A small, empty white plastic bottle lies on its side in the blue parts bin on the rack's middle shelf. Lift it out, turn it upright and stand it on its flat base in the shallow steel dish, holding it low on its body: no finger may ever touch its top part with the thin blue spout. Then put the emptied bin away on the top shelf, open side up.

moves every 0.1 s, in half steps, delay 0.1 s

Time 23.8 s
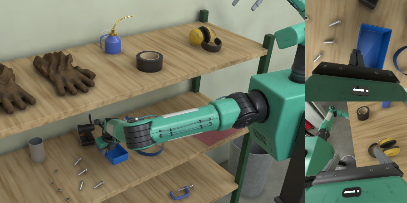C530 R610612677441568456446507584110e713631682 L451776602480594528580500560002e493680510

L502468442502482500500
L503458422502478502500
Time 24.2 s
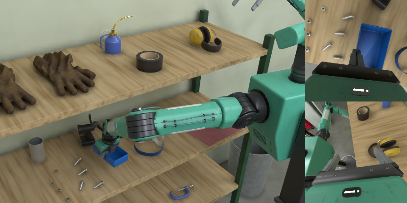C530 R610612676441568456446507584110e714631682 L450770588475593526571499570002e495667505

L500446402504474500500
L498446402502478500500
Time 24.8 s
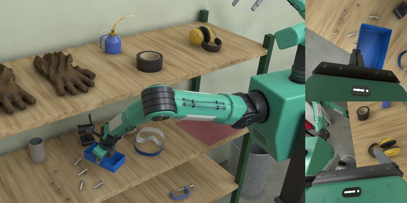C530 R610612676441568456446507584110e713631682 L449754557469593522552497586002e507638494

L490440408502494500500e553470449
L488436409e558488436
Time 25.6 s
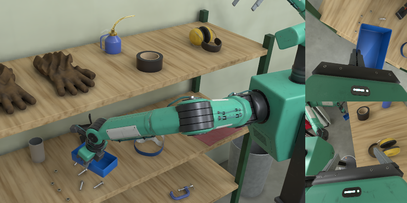C530 R610612676441568456446507584110e713631682 L442725522473592527560494580002e532634470

L495402456502536500500
L502398466500536498500
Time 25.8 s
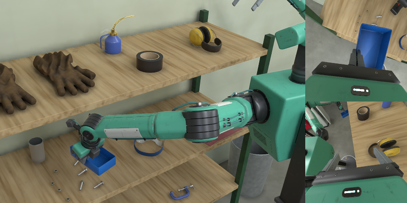C530 R610612676441568456446507584110e713631682 L441715516477592531570493571002e536637465

L506394476500534498500
L511392487502534500500
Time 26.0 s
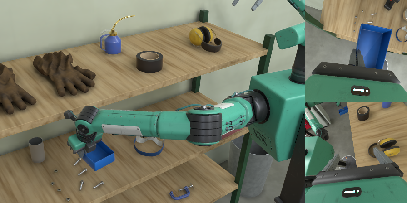C530 R610612676441568456446507584110e713631682 L441704513482592534579493561002e538638464

L516390495504532500500
L520390505502530500500
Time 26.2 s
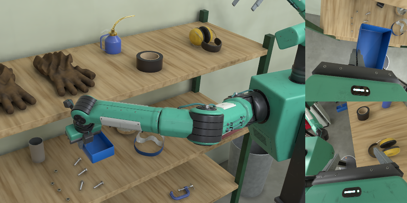C530 R610612676441568456446507584110e713631682 L442693512486592537586493551002e539637463

L523392517502528500500
L524398531502524500500
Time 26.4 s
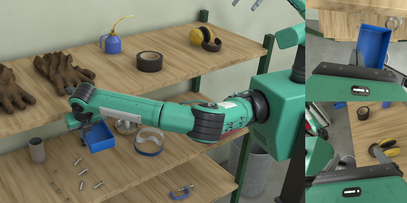C530 R610612676441568456446507584110e713631682 L444681513490592538591492541002e539636464

L525402541502522498500
L528410554502518498500
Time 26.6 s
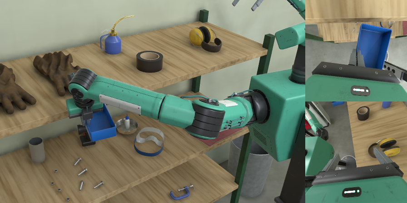C530 R610612676441568456446507584110e713631682 L446671516494592539594492533002e538633466

L526418566500516500500
L525430581500512502500
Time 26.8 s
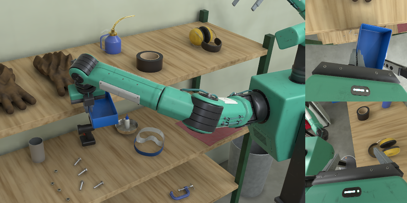C530 R610612676441568456446507584110e713631682 L449662523497592540596491527002e537630468

L522442589500508502500
L518456595
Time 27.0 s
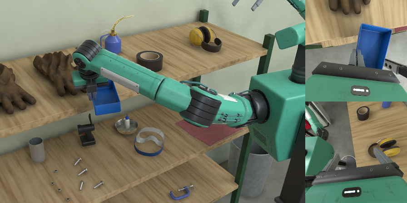C530 R610612676441568456446507584110e713631682 L451655532498592540597492523002e535627471

L514468599498500502500
L513478603498498502500
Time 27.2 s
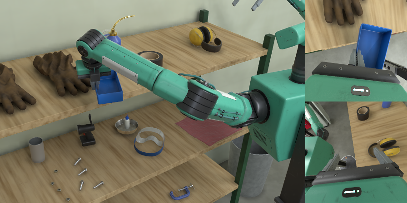C530 R610612676441568456446507584110e713631682 L452651542498592539597493522002e533624475

L513482605498496502500
L511488606498494504500
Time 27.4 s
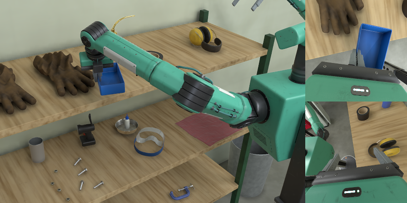C530 R610612676441568456446507584110e713631682 L453649553497593537597494523002e531620480

L509494606498494504500
L509500606498494504500
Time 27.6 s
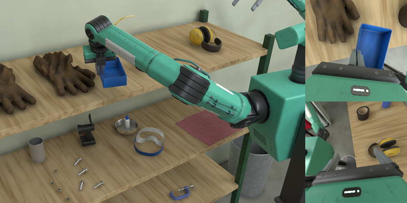C530 R610612676441568456446507584110e713631682 L454648565494593536597496526002e528617485

L509504606498492502500
L507506604498490502500
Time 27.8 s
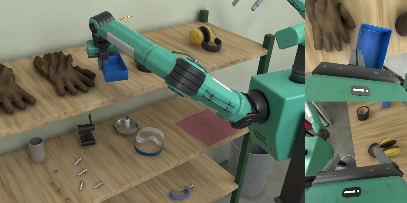C530 R610612676441568456446507584110e713631682 L454649576493594535596497528002e526614491

L506508600498492504500
L505512586498492504500
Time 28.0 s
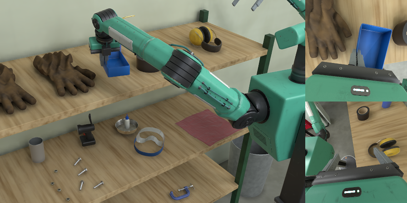C530 R610612676441568456446507584110e713631682 L455650588491594533595498531002e523611499

L504514568
L505516540500496502500
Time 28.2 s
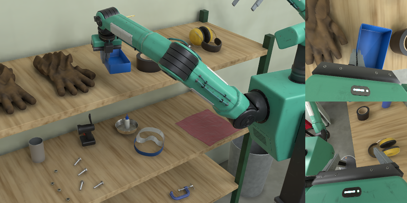C530 R610612677441568456446507584110e713631682 L455652597489594532594500534002e521608506

L503516516
hold
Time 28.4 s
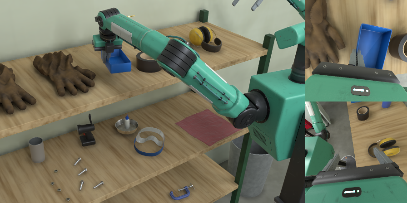C530 R610612677441568456446507584110e713631682 L455654601488594531594500535002e520607509

L504500498
hold
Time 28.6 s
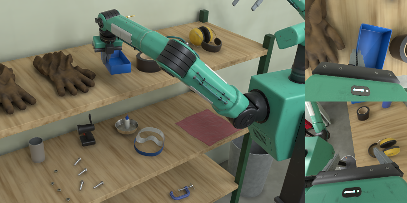C530 R610612676441568456446507584110e713631682 L455655600488594532594500535002e520607510

hold
hold
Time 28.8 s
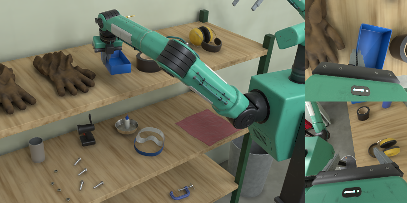C530 R610611676441568456446507584110e713631682 L455655601488594532594500535002e520607510

hold
L506496496
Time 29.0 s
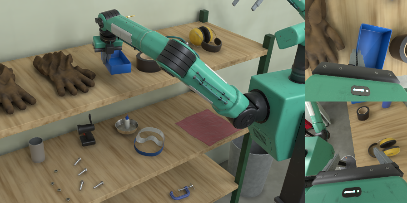C530 R610612677441568456446507584110e713631682 L455655601488594532594500535002e520607510

hold
hold
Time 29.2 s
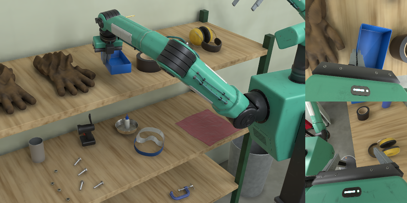C530 R610612677441568456446507584110e713631682 L455655601488594532594500535002e520607510

hold
hold
L504504498
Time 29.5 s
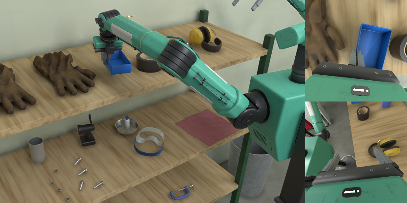C530 R610612676441568456446507584110e713631682 L455655600488594532594500535002e520607509

L504512498
L504526498
